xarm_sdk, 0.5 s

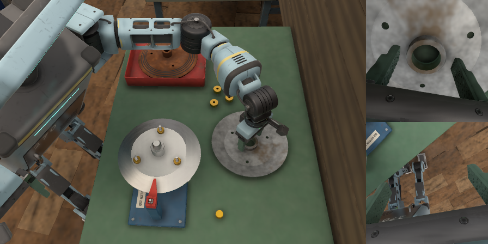R 354 -247 355, 0 0 -100, 0 -100 0, 110. L 626 291 33, 0 0 -100, -32 -95 0, 74. Base. Camera 712 -211 882, -31 45 -84, 87 49 -6
right.set_servo_cartesian([354.3, -247.4, 355.2, -180.0, -0.1, 0.0])
right.set_gripper_position(850)
left.set_servo_cartesian([625.5, 290.9, 32.5, 179.9, -0.1, -18.6])
left.set_gripper_position(573)
base.move(0.0, 0.0, 0.0)

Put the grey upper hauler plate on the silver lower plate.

right.set_servo_cartesian([354.4, -247.3, 355.2, -180.0, 0.0, 0.0])
left.set_servo_cartesian([625.3, 291.1, 19.8, 180.2, -0.3, -19.0])
left.set_gripper_position(246)
